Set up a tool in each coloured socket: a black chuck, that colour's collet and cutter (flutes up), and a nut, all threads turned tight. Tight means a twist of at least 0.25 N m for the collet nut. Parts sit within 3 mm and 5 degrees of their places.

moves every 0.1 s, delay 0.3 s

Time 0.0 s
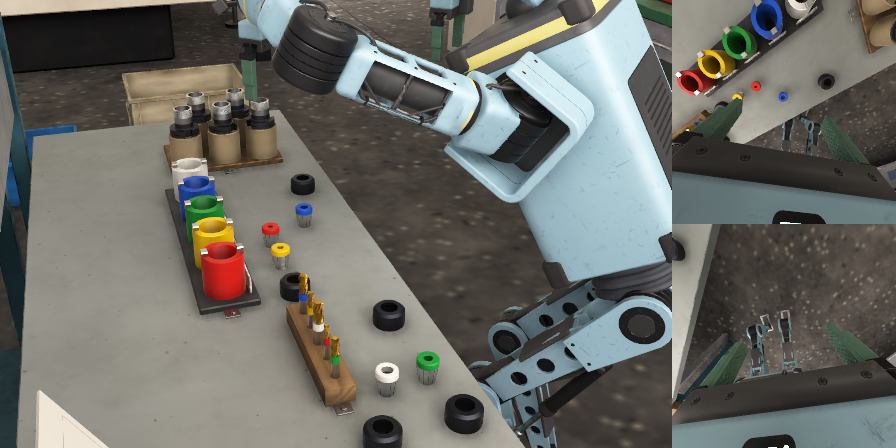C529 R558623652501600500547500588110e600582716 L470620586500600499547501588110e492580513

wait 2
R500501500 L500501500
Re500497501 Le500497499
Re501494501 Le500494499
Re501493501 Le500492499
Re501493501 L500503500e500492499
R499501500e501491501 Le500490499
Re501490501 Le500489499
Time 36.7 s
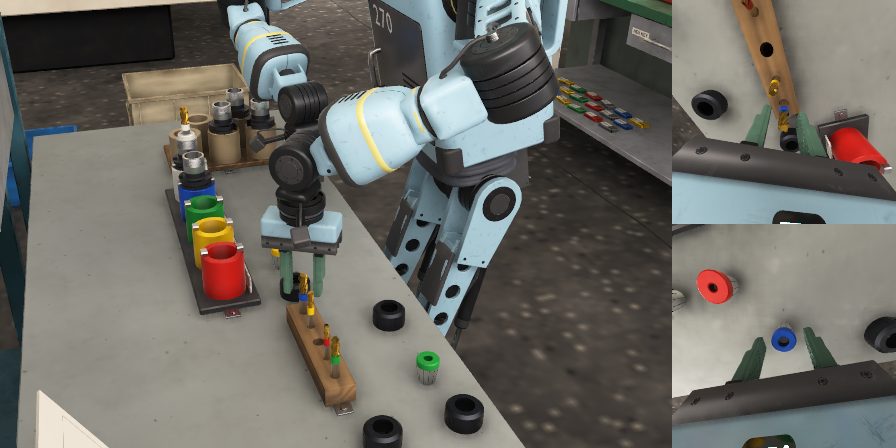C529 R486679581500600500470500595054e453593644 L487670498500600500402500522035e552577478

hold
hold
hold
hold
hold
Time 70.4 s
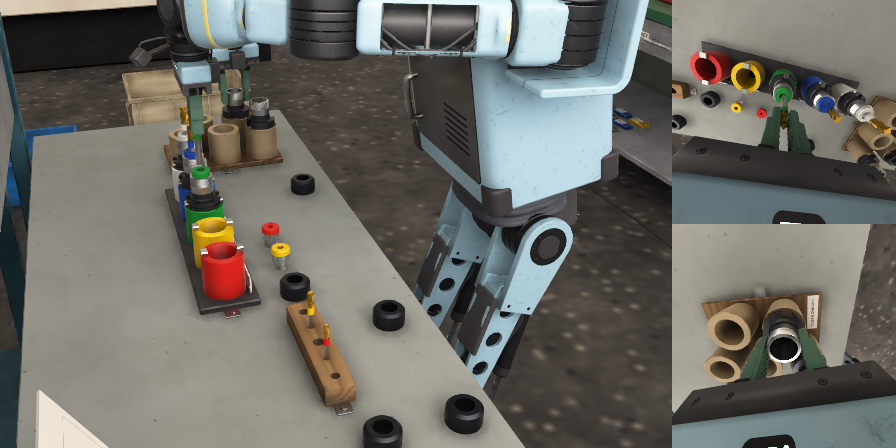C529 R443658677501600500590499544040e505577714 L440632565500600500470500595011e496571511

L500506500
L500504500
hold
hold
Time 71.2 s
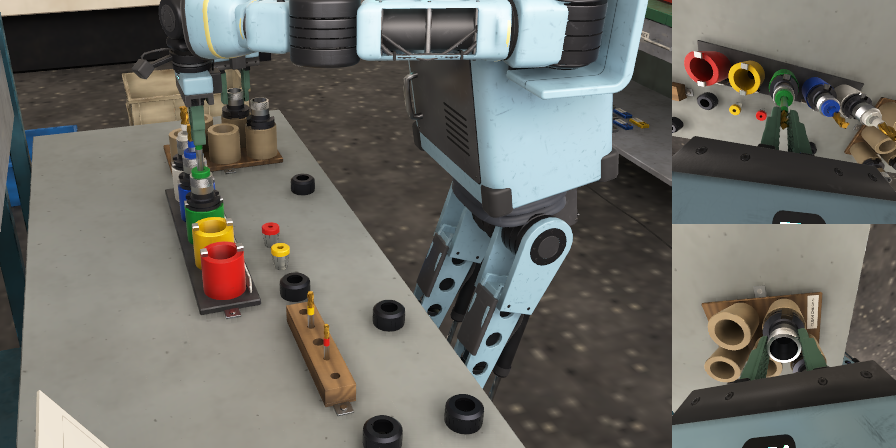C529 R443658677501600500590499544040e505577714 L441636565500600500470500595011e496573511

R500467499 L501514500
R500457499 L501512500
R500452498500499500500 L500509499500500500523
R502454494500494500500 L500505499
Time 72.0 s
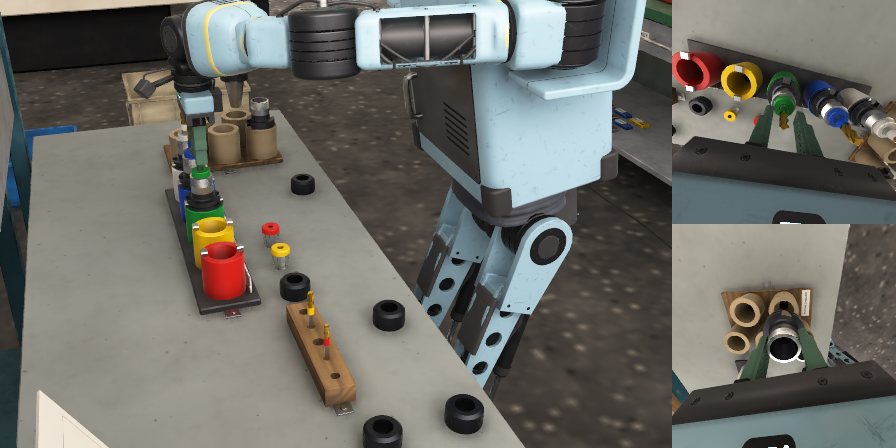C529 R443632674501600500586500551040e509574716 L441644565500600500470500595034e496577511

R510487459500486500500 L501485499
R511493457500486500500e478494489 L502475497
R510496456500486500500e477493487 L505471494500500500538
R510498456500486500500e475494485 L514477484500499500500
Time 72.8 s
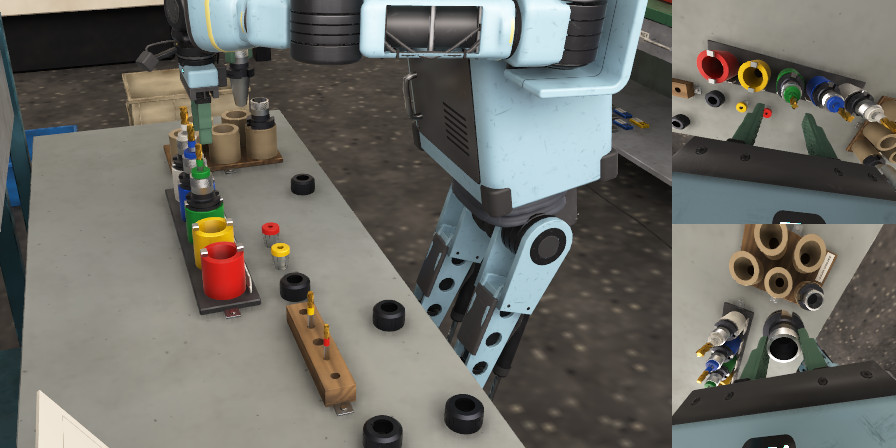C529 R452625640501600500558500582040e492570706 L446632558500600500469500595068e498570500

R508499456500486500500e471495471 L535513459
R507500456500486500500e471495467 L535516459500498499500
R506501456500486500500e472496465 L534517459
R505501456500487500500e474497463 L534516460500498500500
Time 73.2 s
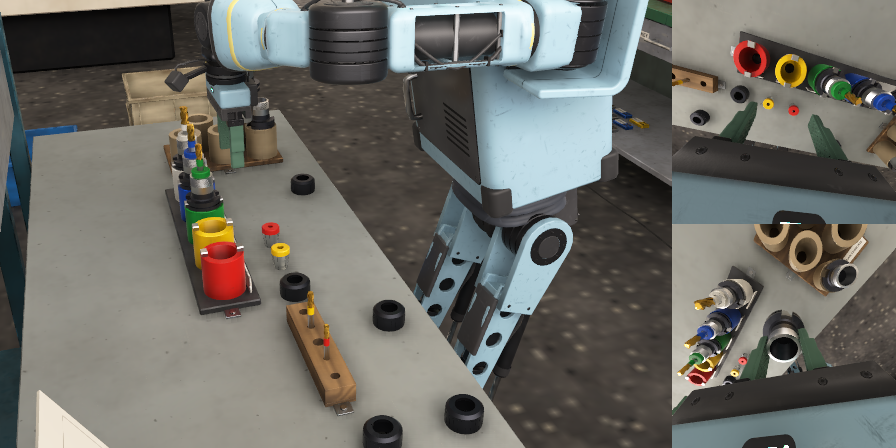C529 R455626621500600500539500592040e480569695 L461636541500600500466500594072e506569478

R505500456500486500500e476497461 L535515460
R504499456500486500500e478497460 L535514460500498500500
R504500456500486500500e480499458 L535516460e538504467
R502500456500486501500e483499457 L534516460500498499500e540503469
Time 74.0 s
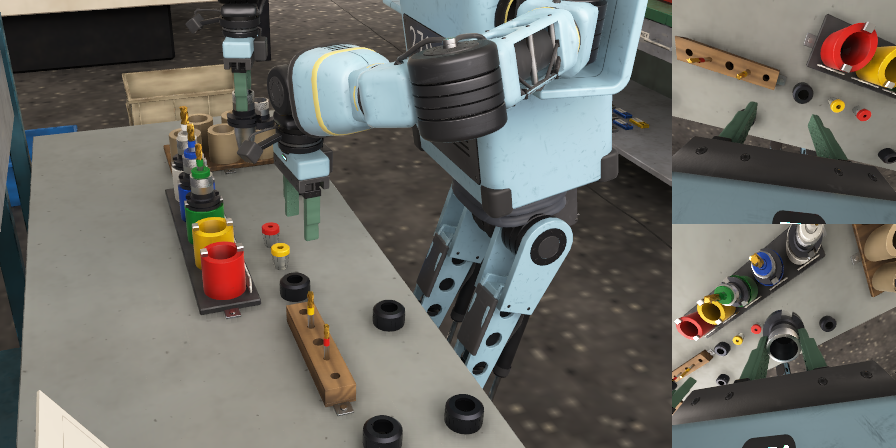C529 R459629583500600500498500600040e460568660 L490650505500600500462500592072e537574446

R498501457500486500500e496502457 L535516460500499500500
R497500456500486500500e499502457 L534515460500498500500
R497499456499486500500e502502457 L534515460499498500500
R497500456499486500500e504502457 L534515460499498500500
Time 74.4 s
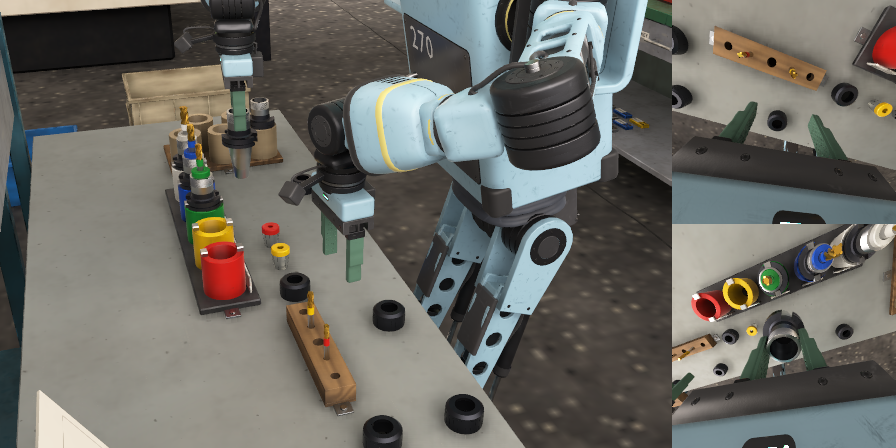C529 R458631564500600500476500597040e457569641 L505656488500600501460499591072e560576437

R497501457500486500500e506503456 L534515460500498500500
R496501457500486501500e509504456 L534515460500498500500
R496500457500487501500e512503457 L534515460
R497501461500488500500e514503460 L533515462500498500500
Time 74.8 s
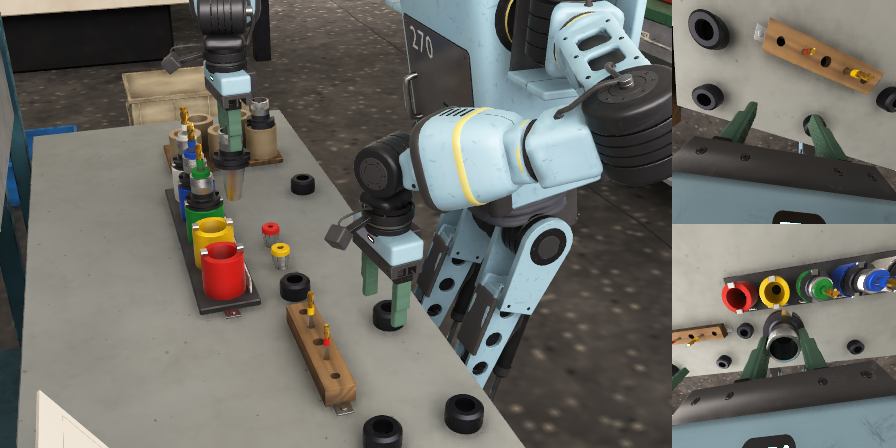C529 R457633544501600500456500590040e459570622 L520663470500600500457500590072e583578435

R498502467500489500500e514504465 L531514464
R498501474500492500500e513503473 L526511470
R498501481500494500500e510503479 L520509477499499499500
R498501488500496500500e507502486 L513506484
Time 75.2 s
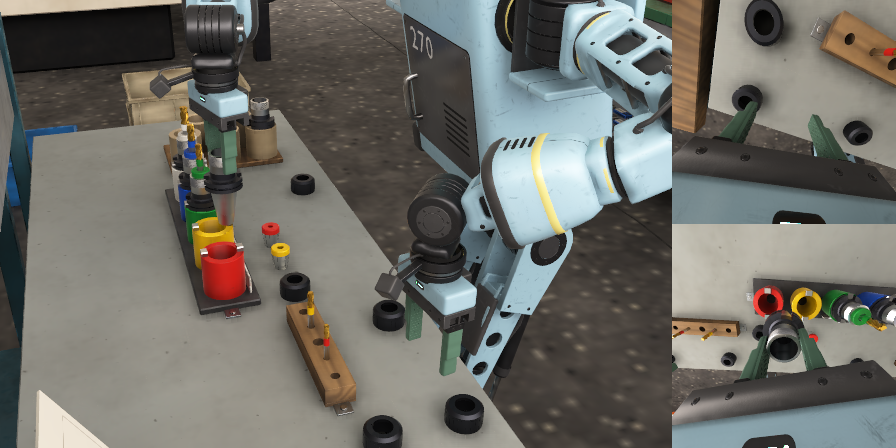C529 R456634527500600500440500580040e465573604 L534669453500600501455499589072e601578438

R498500493500497500500e505501492 L508503490
R499498497e503499497 L504501496
Re501499500
R501498500
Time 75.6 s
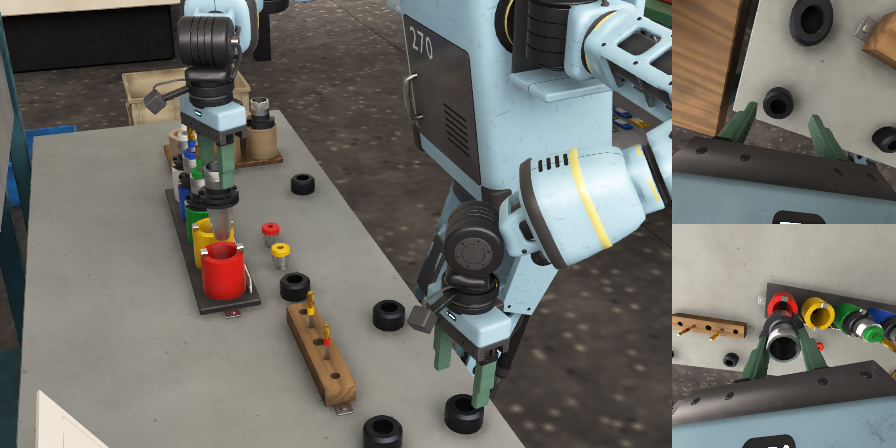C529 R455636521501600500435500576040e468574597 L540672445500600500454500589072e607578440

hold
hold
hold
R500502501 L501502500500498501500
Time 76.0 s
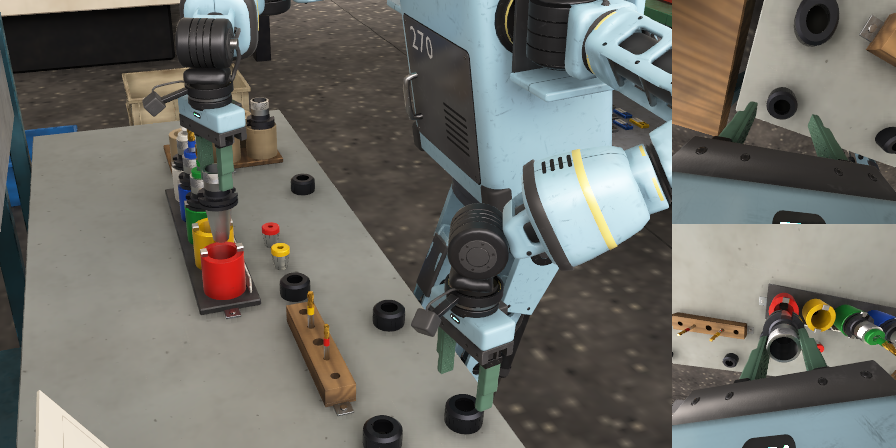C529 R455636520501600500435500576040e469574596 L541672445500600500454500589072e607577440

R500508500499500501500 L501506500500497501500
R500514500 L503511500500495500500
R500518500500500500500 L503515500500493500500
R500526500 L502519500500495500500
R500530500 L501519500500498500500
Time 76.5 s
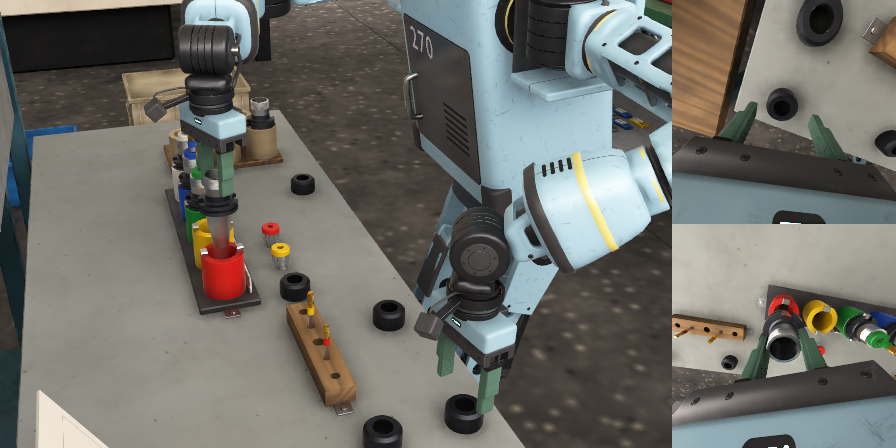C529 R455640520500600499434500576040e469577597 L541675445500600500450500587072e606578440

R500528500 L501515500
R500523500 L501510499500500500468
R500515500
R501509501
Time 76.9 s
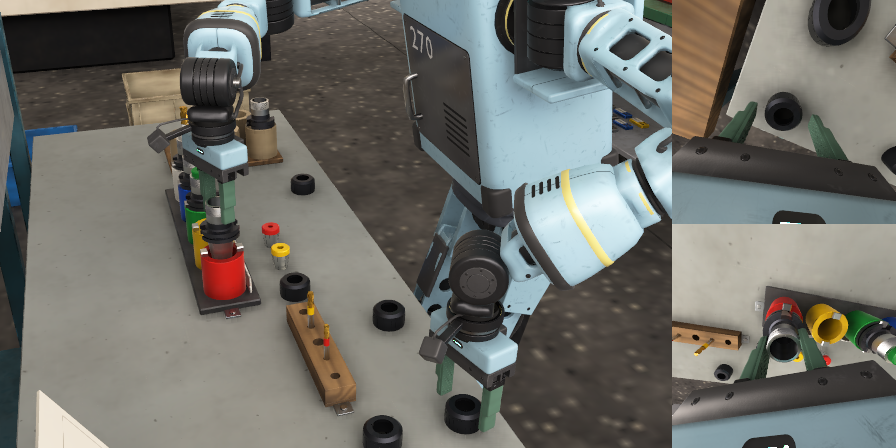C529 R455654520500600500434500576040e470584595 L542683445500600500446500584072e602578438

hold
L500500500
hold
hold
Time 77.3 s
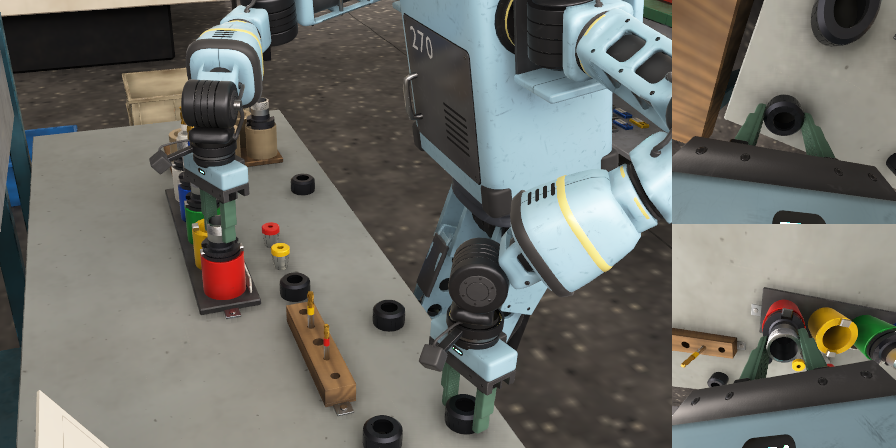C529 R455659520500600500435500576040e471587595 L542684445500600500446500584049e601579438

hold
R500499500
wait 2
R500502500500500500523 L499493502500499500500
L496485505500498500500
L487479515500494500500
R500501500 L477475525500491500500
R500495500 L470475533500489500500
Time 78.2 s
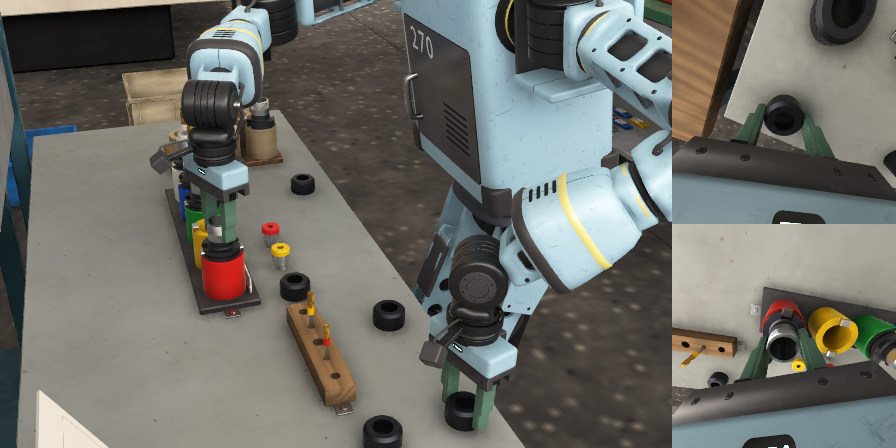C529 R455659520500600500434500576040e471587595 L541681446500600500445500583049e602578438

R500487501 L467478538500488500500
R501478506 L466481540500488500500
R503475513500501500500 L466481541500488500500
R506480528500502500500 L466482541501487500500
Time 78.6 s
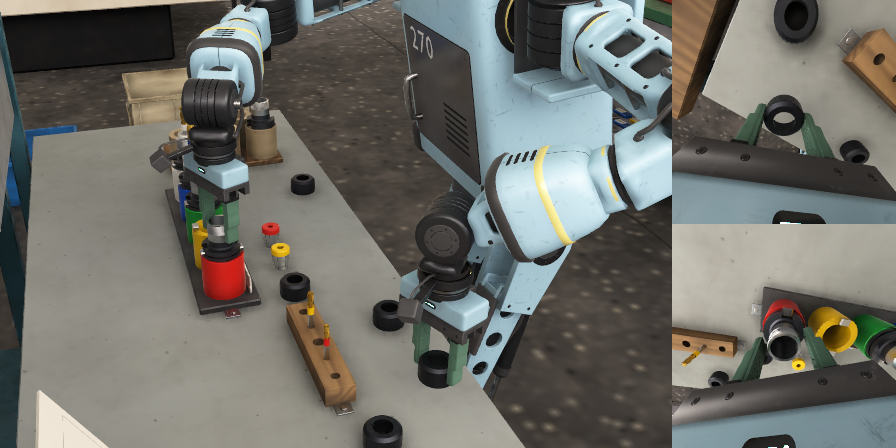C529 R455656520500600500434500576063e470585595 L530671459500600500432500574049e594579436

R508487543500503500500 L466482541501487500500
R510494552500504500500 L465482541500487500500
R511497554500504500500 L465482540500488500500e446498508
R511499555501504499500e488492552 L466483540500488500500e447496511
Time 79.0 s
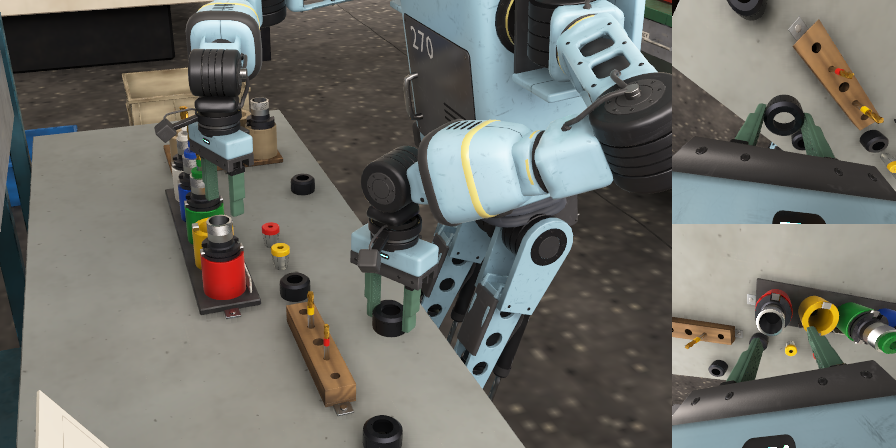C529 R457648532500600500436500577063e463580609 L515664477500600500420500560049e574580435

R511500555501504499500 L466483540500487501500e448497515
R511501555500504500500 L465482540500487501500e450497519
R510501555500504500500 L465482540501488500500e452496522
R509500555501504500500 L465482540501488500500e454495526
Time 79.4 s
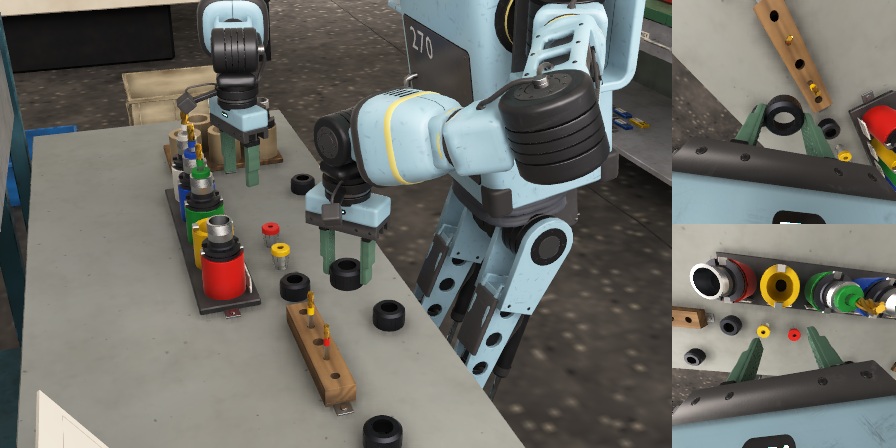C529 R462647555500600500441500581063e457576632 L500656495500600500410500543049e551579440

R508502556501504499500 L466483540500487500500
R505500555500504499500 L466482540500487500500
R503501556500504500500 L466483540500488500500
R501501555501504500500 L465483540500488501500
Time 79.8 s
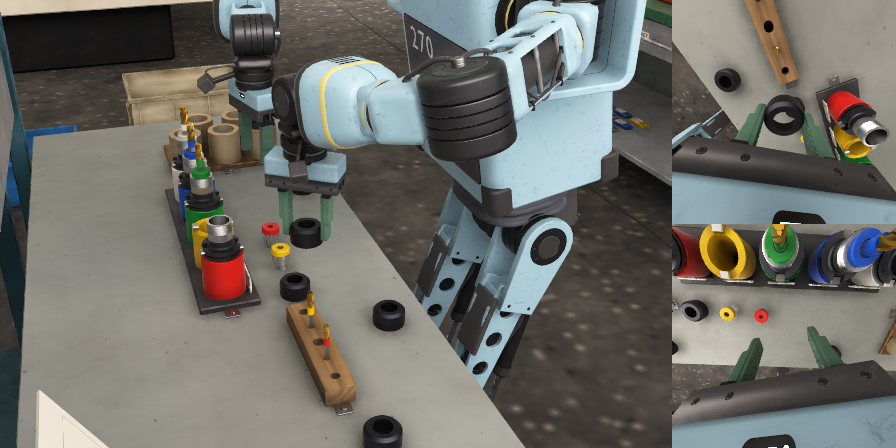C529 R466647579499600500446500584063e459575655 L485648512500600500403500526049e530577451

R499500555501504500500 L465482540500488501500
R497500555500504499500 L466482540500488500500
R496500555500504499500 L466482540500488500500
R494501555501503500500e537497546 L466483541500487501500
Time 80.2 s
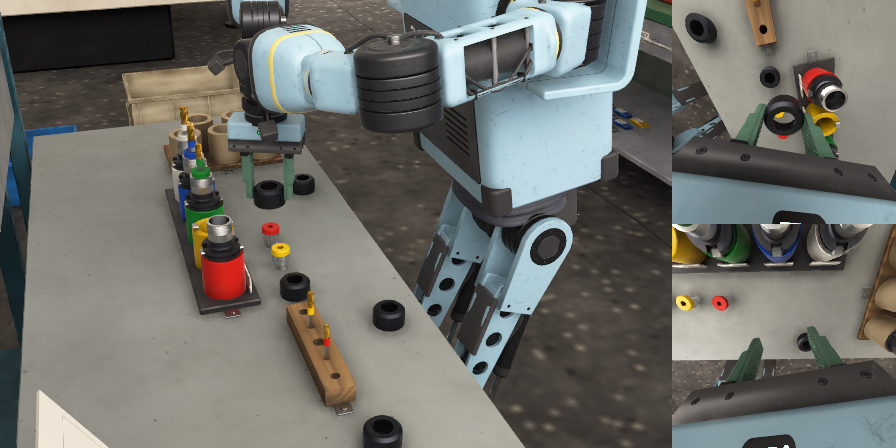C529 R466647603499600500451500587063e468575679 L470641530500600500400500507049e514575467

R493501555501503500500e540498543 L466483540500487501500
R492500554500504500500e542499538 L467485538500488501500
R492501554500504500500 L469488535501490500500
R491499552500504500500 L474490529501492501500
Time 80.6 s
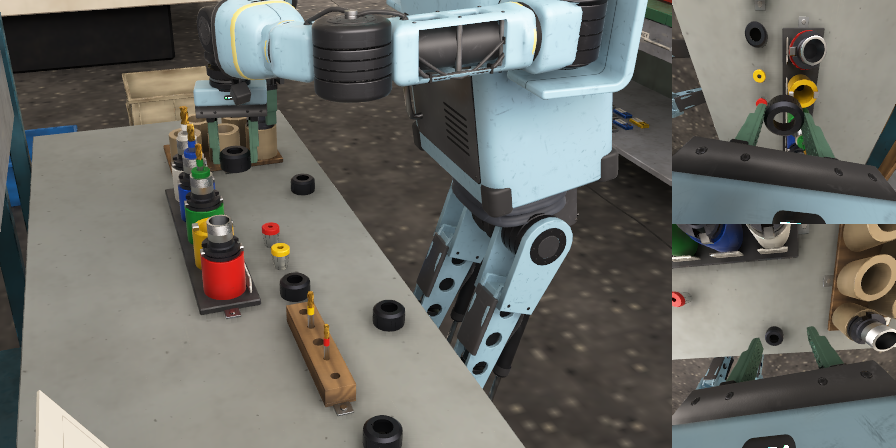C529 R463647627500600500456500590063e484575700 L455634548500600500401500488049e502573486

R493500549501504500500 L480495523500493501500
R494500541501503500500 L485498517500494501500
R495500532500502500500 L489501512500496500500
R497500522500502500500 L492503507500497500500
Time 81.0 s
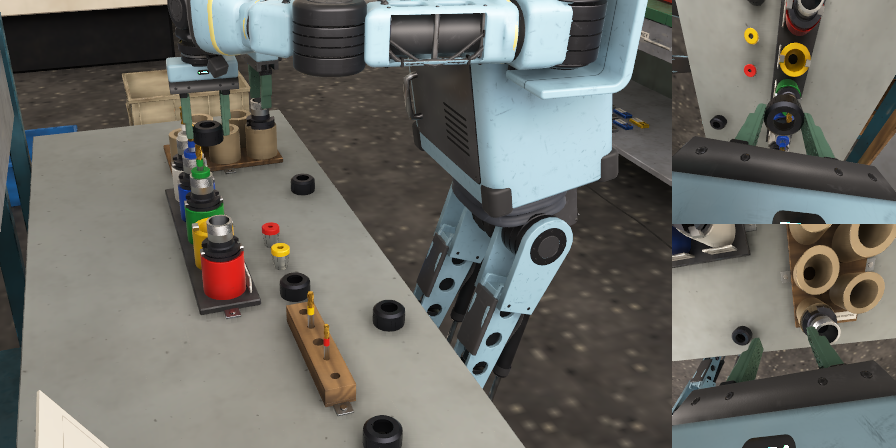C529 R460647650500600499462501592063e502575713 L444630561500600500403500475049e497572504

R498500513 L495504504
R499500506 L498503502
hold
hold
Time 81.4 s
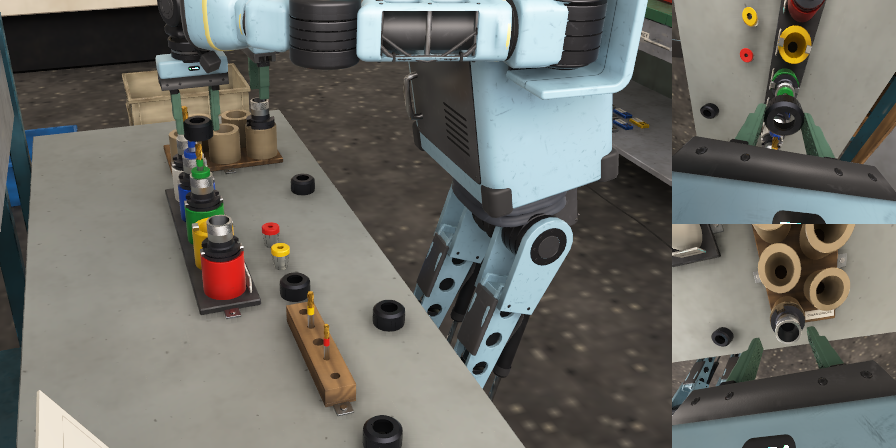C529 R458647660500600499464501593063e510576716 L440631565500600500405500470049e496573511

hold
hold
R500505500 L500507499
R501511500 L499516498
R501519500 L499528498
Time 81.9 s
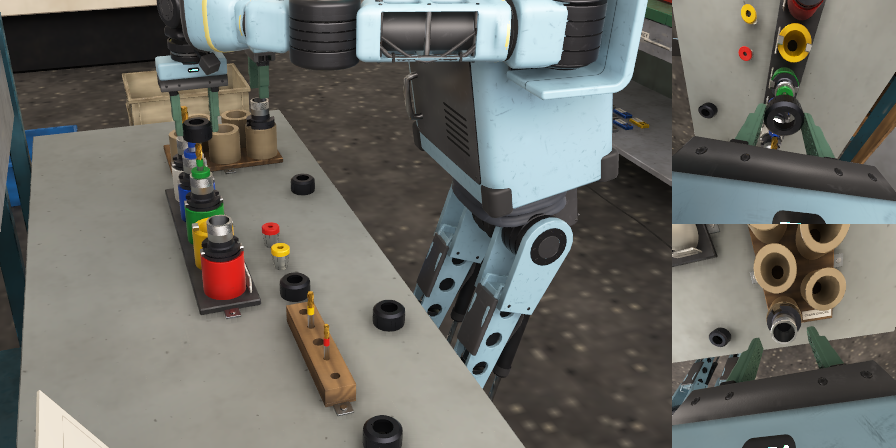C529 R458647661500600500464500593063e510576716 L440631565500600500405500470049e496573511

R500523500 L500535500
R500520500 L500533501
R500513500500500500468 L500524500
L500515499
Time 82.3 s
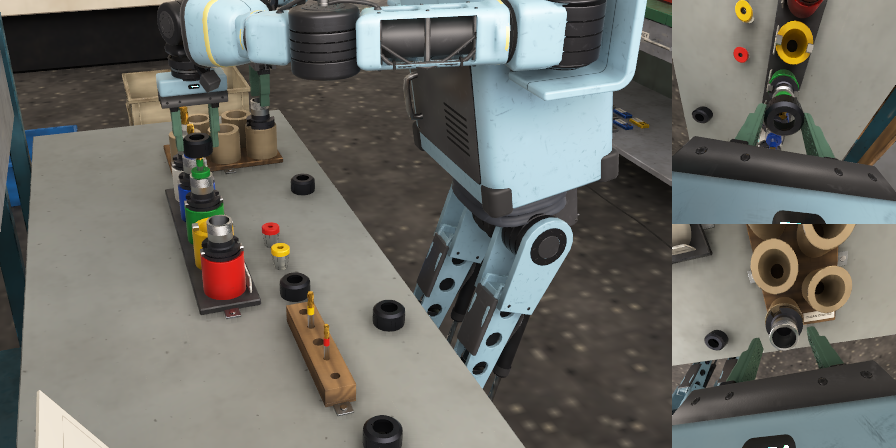C529 R459655661500600500464500593063e509576716 L440643565500600500405500470049e496579511

L500511499
R500500500 L500506500
hold
hold
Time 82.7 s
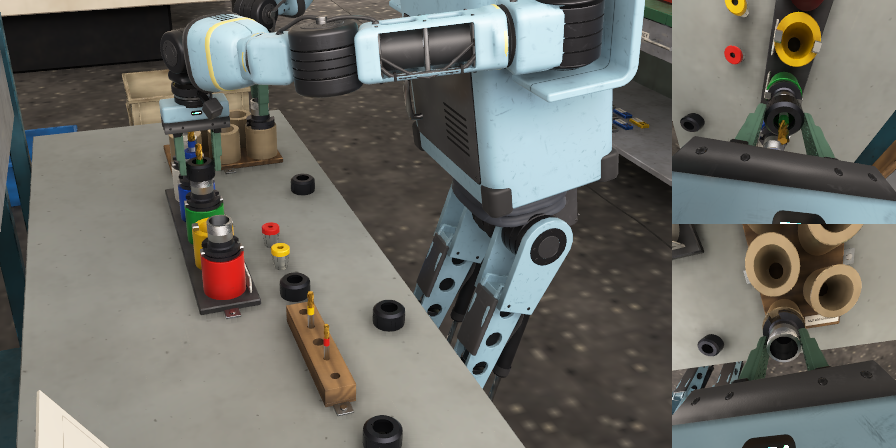C529 R459658661500600500464500593040e508577715 L440651565500600500405500470049e497583512

hold
L499499499500519500500
L499499499500539500500
L499499498500547500500
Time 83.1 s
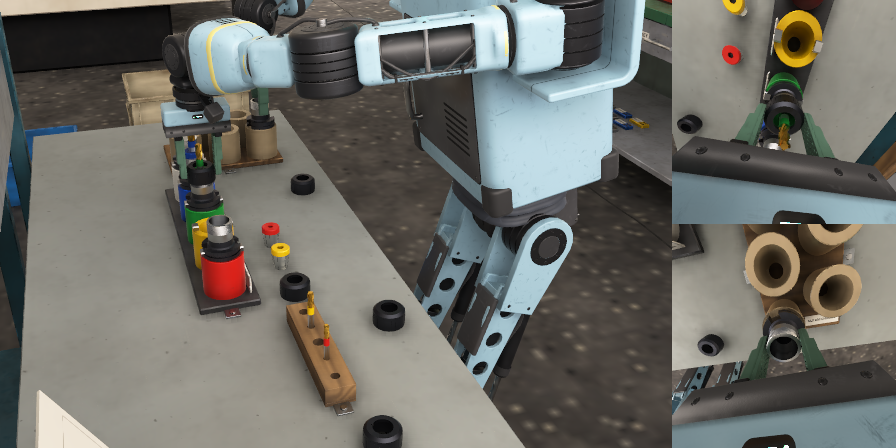C529 R459658661500600500464500593040e507577715 L440651565499600500405499470049e497584512

L499499498499548500500
L499499498499548500500
L498499497500548500500
L497499497500548500500
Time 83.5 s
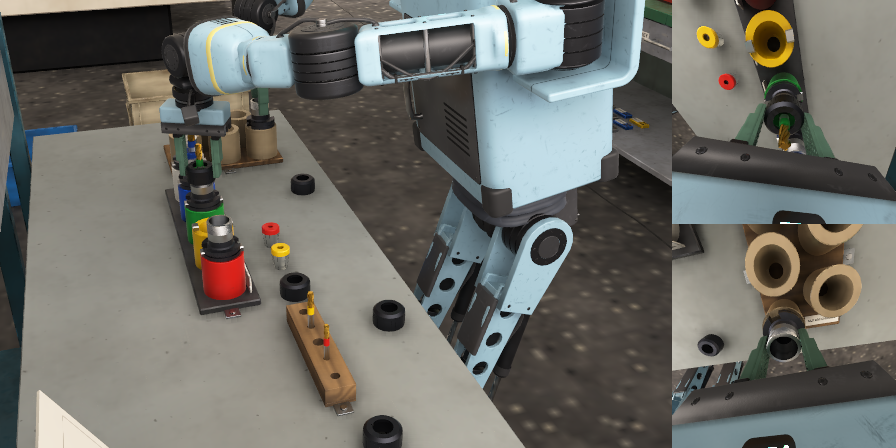C529 R459658661500600500464500593040e507577715 L440651565500600500405500532049e497584512

L497499497499549501500
L497500498499549501500
L497500498499548501500
L497500498500548501500
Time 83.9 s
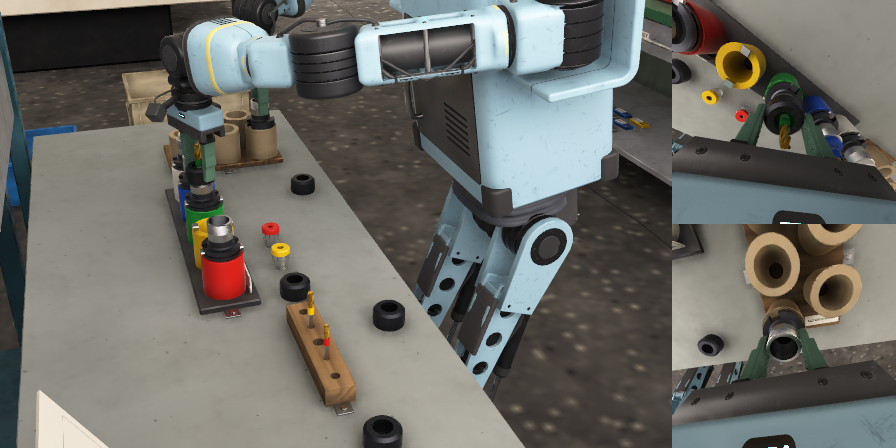C529 R459658661500600500464500593040e507577715 L440651565501600501450500587049e497584512

L496500498500548501500
L496500498499548501500
L496501498499545501511
L497501498499528501500
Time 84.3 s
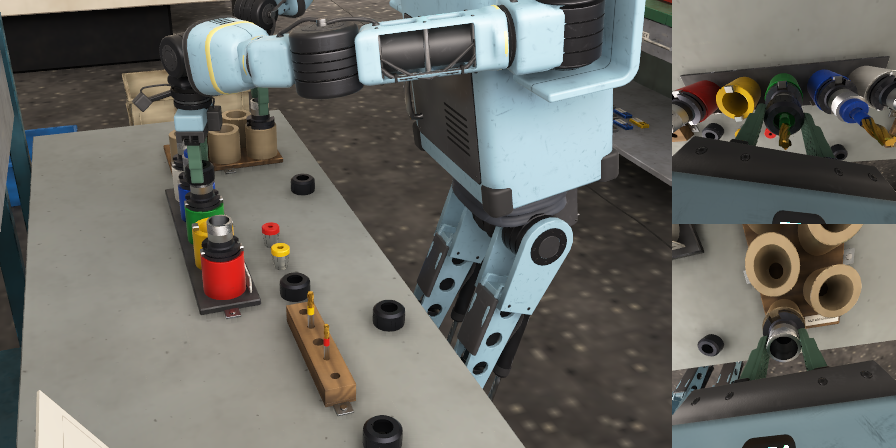C529 R459658661500600500464500593040e507577715 L440651565501600501519499598049e497584513

L498501499499510501500
hold
L500499500500497501500
L500499500500477500500
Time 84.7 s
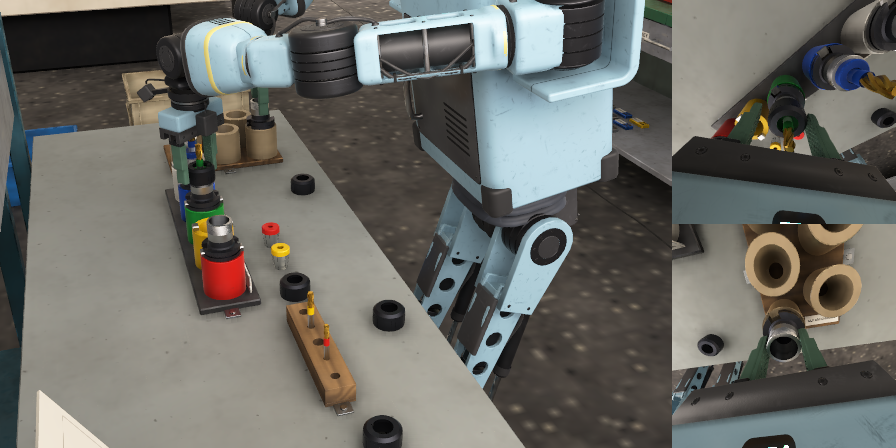C529 R459658661500600500464500593040e508577715 L439652564501600500558500582060e496584514

L501500500500456500500
L501500501500447500500
L501500500500445500500
L500500501500445500500
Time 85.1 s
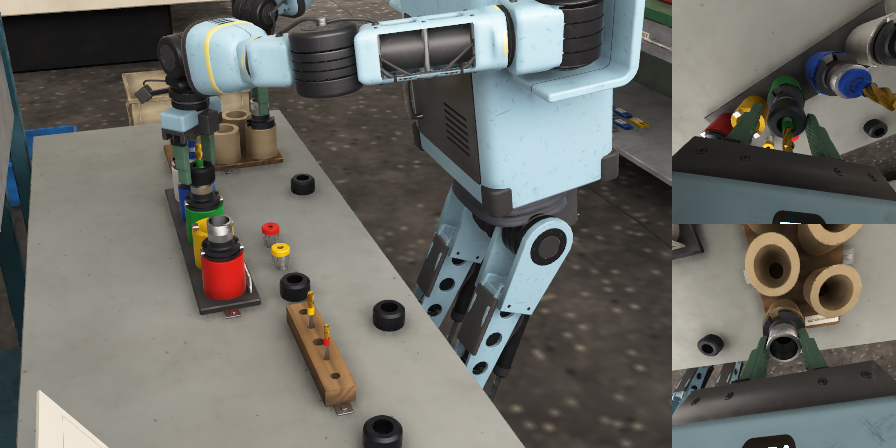C529 R459658661500600500464500593040e508577715 L439651564500600500528500596060e496584513

L500500501500445500500
L501500501500444500500
L501500500500444500500
L500500500500445500500
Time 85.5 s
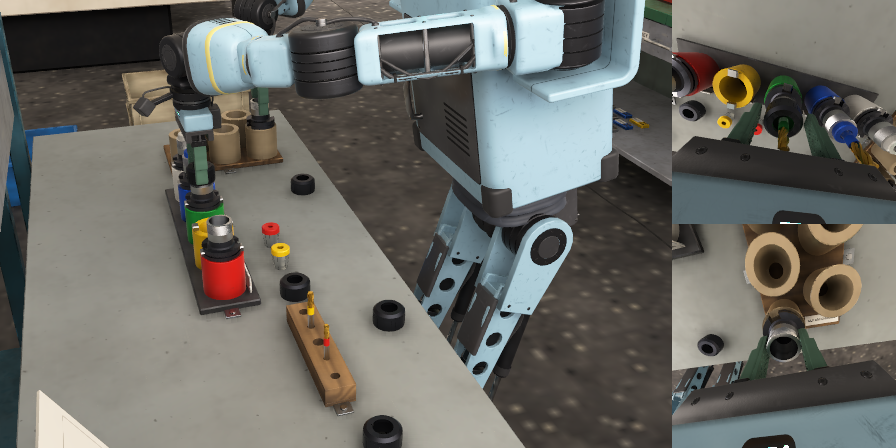C529 R459658661500600500464500593040e507577715 L439651565500600500449500586060e496584513

L500500500501445500500
L500500500501445500500
L500500500500444499500e499497501
L500500500500444499500
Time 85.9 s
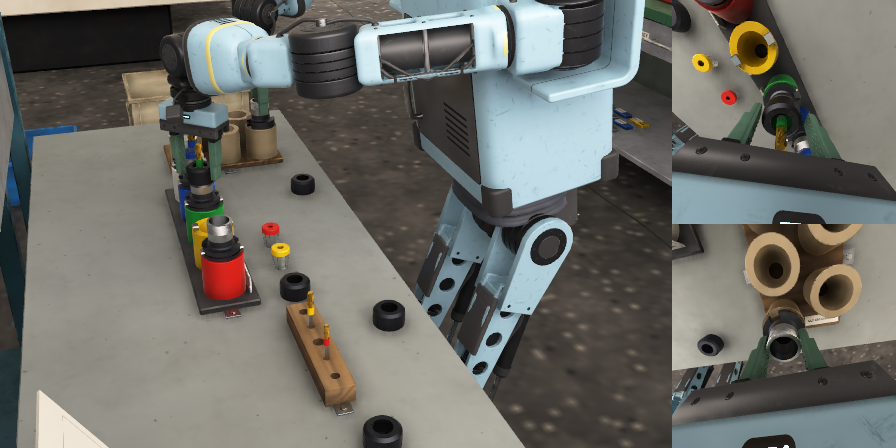C529 R459658661500600500464500593040e507577715 L440651565500600500402500521060e497584513

L500500500500445500500
L499499500500445500500
L500499500500445500500
L500500500500445500500
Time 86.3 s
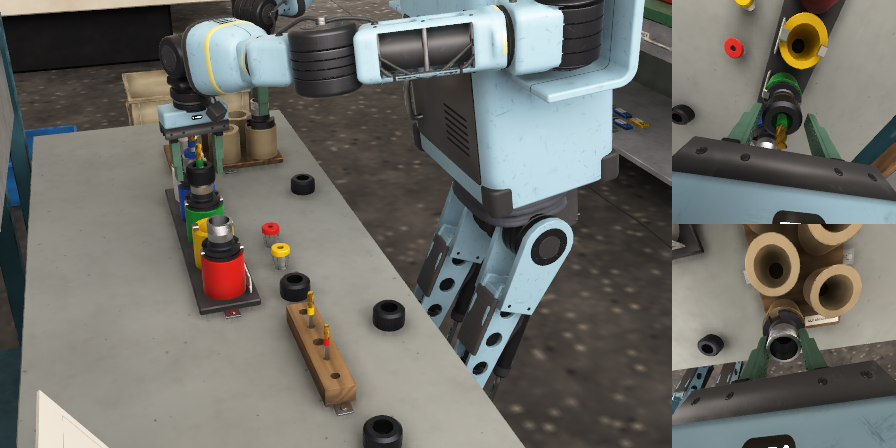C529 R459658661500600500464500593040e508577715 L440652565500600500419500442060e496583513

L500500500500444500500
L500500500500444500500
L500500500500445500500
L500500500500445500500
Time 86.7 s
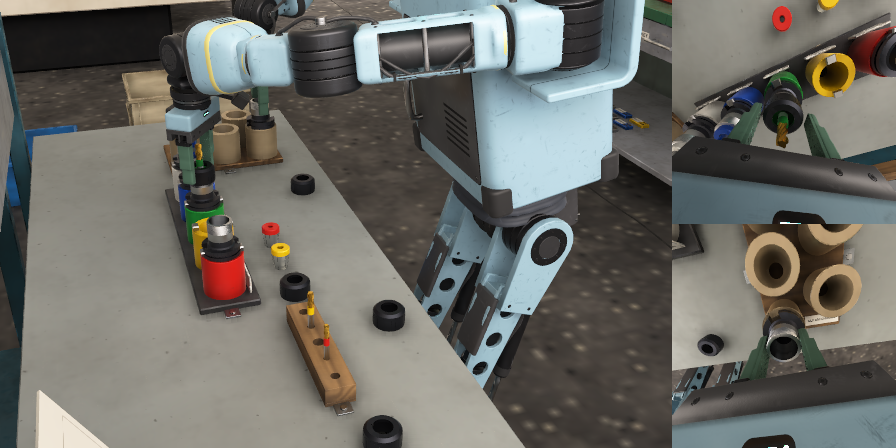C529 R459658661500600500464500593040e508577715 L440651565500600500488500401060e496583513

L500500500500445499500
L500500500500445499500
L500500501500444500500
L500500500500444500500
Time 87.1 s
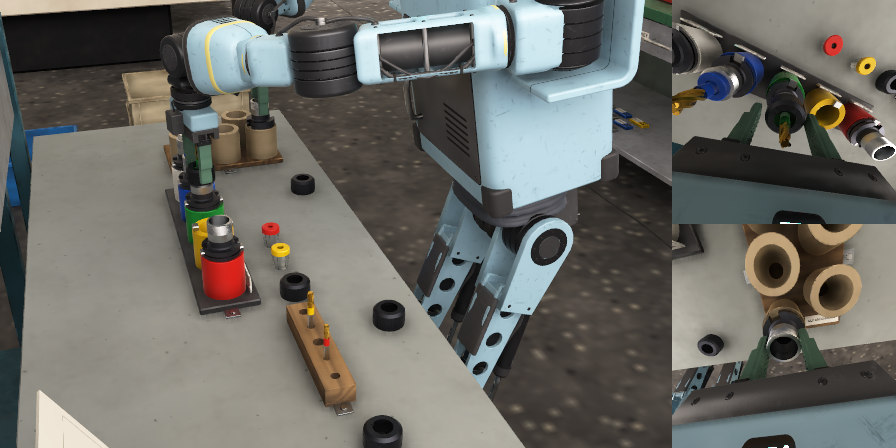C529 R459658661500600500464500593040e508577715 L440651565500600500565500424060e496583513

L500500500500445500500
L500500500500445499500
L500500500500448499500
L500500500500467500500
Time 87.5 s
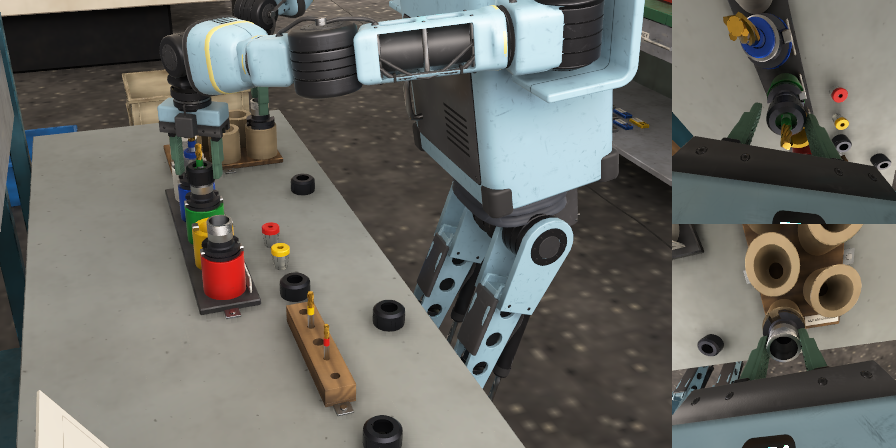C529 R459658661500600500464500593040e508577715 L440651565500600500600500497060e496583513

hold
hold
L500500500500500500480
hold
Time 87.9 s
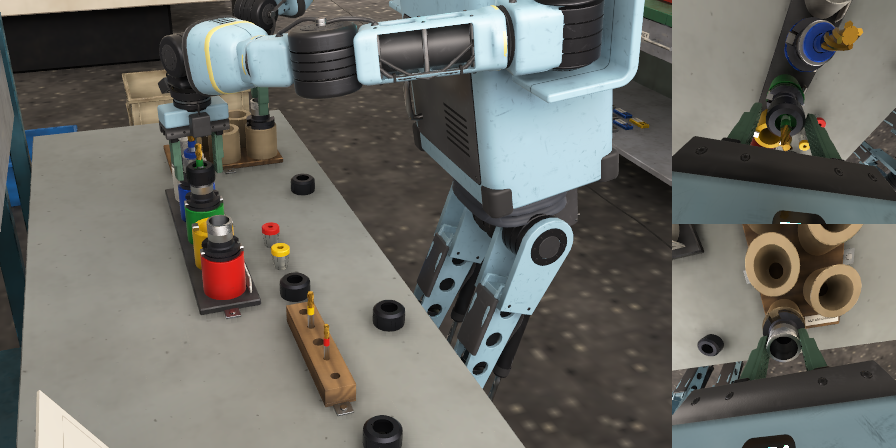C529 R459658661500600500464500593040e508577715 L440651565500600500589500545060e496583513

hold
L498500498
L498500498500504500500
L498500498500523500500
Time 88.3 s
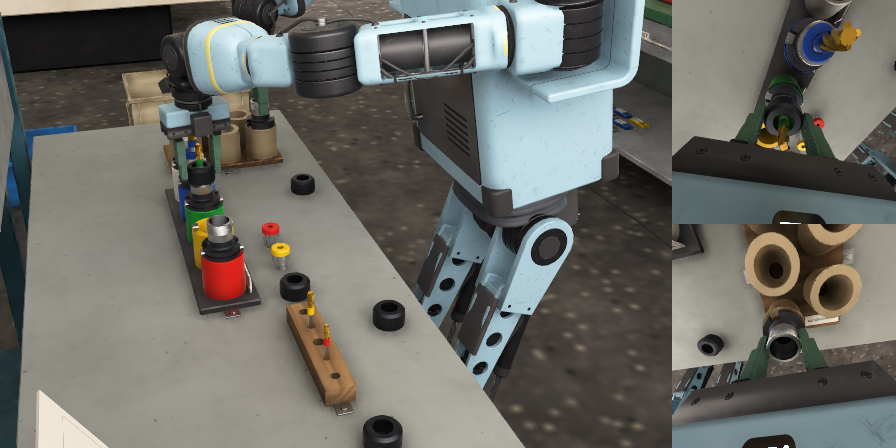C529 R459658661500600500464500593040e507577715 L440651565500600500589500545049e496583513

L498500498500544501500
L498500498500554501500
L498500498499556501500
L497500498499556501500
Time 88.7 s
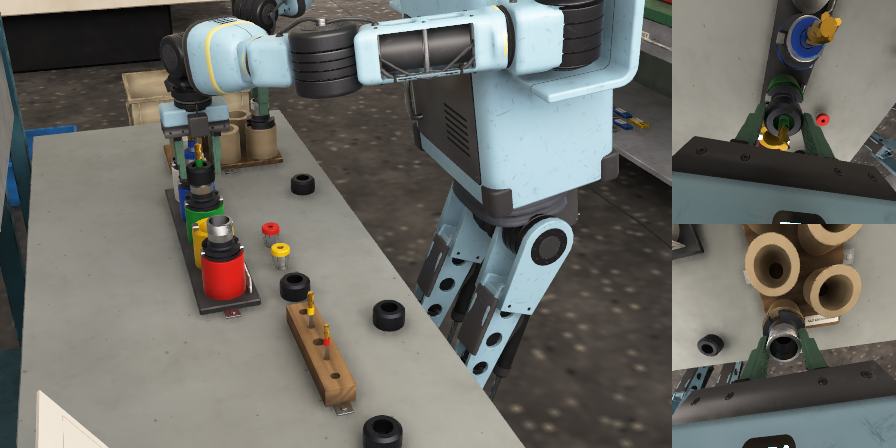C529 R459658661500600500464500593040e508577715 L440651565500600501599499513049e496584513

L497500498500556501500
L497500499500556501500
L497501499500556502500
L497501499500556502500
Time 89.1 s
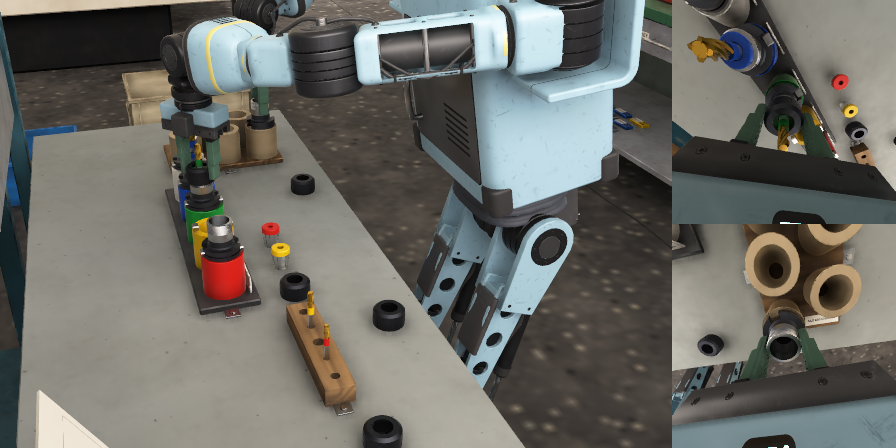C529 R459658661500600500464500593040e508577715 L440651565501600500577499436049e496584513

L497501499501556501500
L497501499501556501500
L497501500500556501500
L497501500500557501500
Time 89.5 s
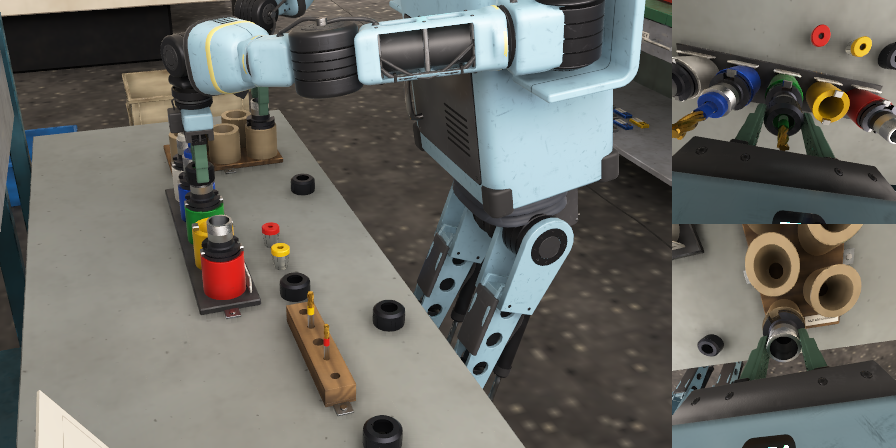C529 R459658661500600500464500593040e508577715 L440651565501600500505500400049e496584513

L497501500501557501500
L497501500501556501500
L497501500500556501500
L497501500500556501500
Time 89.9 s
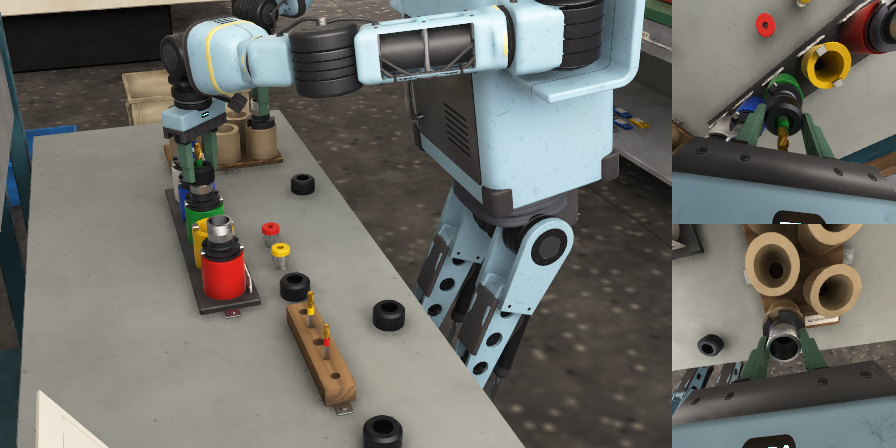C529 R459658661500600500464500593040e508577715 L440651565501600500430501429049e496584513

L497501501500556501500
L497500501501556501500
L498500501501556501500
L498500501501556501500
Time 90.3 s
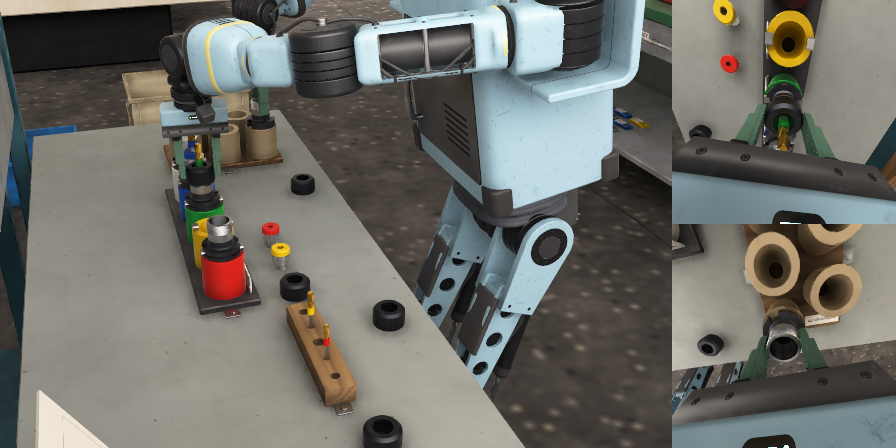C529 R459658661500600500464500593040e508577715 L440651565501600500400501503049e496584513

L498500501500557501500
L498500501500557501500
L498500500500556501500
L498500500501556501500
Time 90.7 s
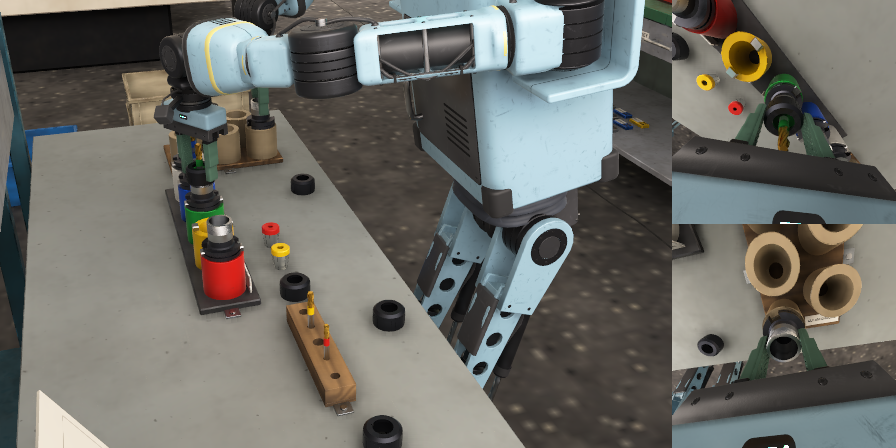C529 R459658661500600500464500593040e508577715 L440652565501600500435501576049e496584513

L498500500500556501500
L498500500500556501500
L498500500501553500511
L498500499500534500500
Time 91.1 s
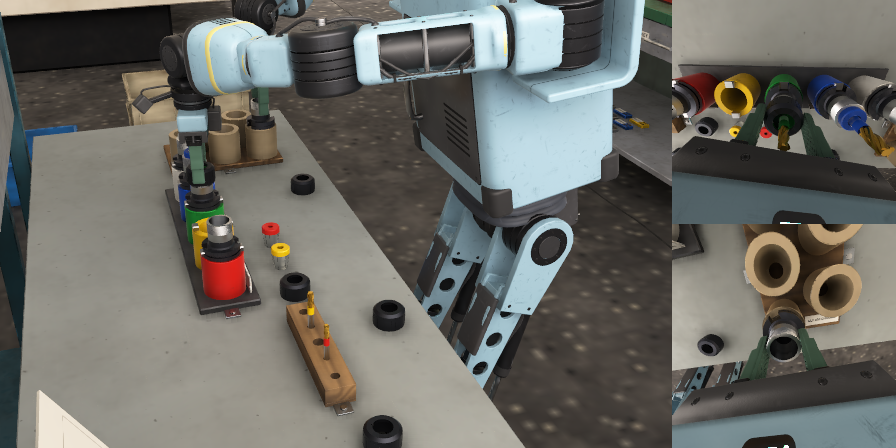C529 R459658661500600500464500593040e508577715 L440652565500600500512500599049e496584513

hold
hold
hold
L500500500
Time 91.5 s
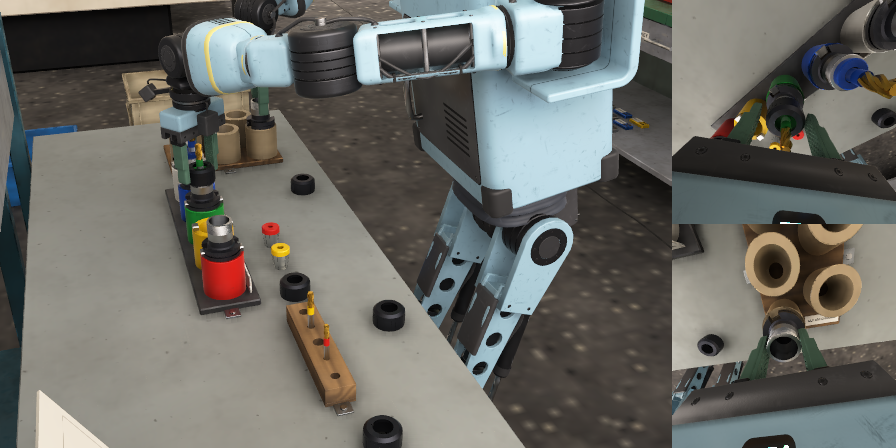C529 R459658661500600500464500593040e508577715 L439652565500600500558500581060e496584514

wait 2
L500500500500477500500
L500500500500454500500
L500500500500446500500
L500500500500445500500
L500500500500445500500
